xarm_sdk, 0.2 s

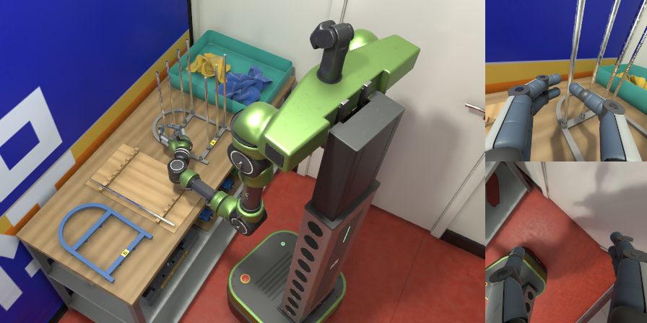R 205 -594 785, 8 -24 -97, -46 -87 18, 126, tips 0 -75 146, 12 74 147, -12 74 147. L 632 138 966, 98 -20 -6, -20 -98 0, 11, tips 0 13 143, 12 -16 147, -12 -16 147. Base. Camera -480 871 2496, 41 -44 -80, -70 -71 3
right.set_servo_cartesian([205.2, -593.6, 785.0, 169.7, -10.3, -26.2])
right.set_gripper_position(850)
right.move_thumb(0.0, -74.9, 145.6)
right.move_index(11.5, 73.6, 146.7)
right.move_middle(-11.5, 73.6, 146.7)
left.set_servo_cartesian([631.6, 138.4, 965.5, 176.1, -86.8, -7.6])
left.set_gripper_position(77)
left.move_thumb(0.0, 12.9, 143.1)
left.move_index(11.5, -15.6, 146.9)
left.move_middle(-11.5, -15.7, 146.7)
base.move(0.0, 0.0, 0.0)

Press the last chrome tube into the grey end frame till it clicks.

right.set_servo_cartesian([205.2, -593.6, 785.0, 169.6, -10.3, -26.2])
left.set_servo_cartesian([601.0, 184.8, 944.2, 179.0, -71.9, -7.9])
left.set_gripper_position(106)
left.move_thumb(0.0, 15.8, 144.6)
left.move_index(11.5, -16.1, 146.9)
left.move_middle(-11.5, -16.2, 146.7)
base.move(0.0, -0.2, 0.0)
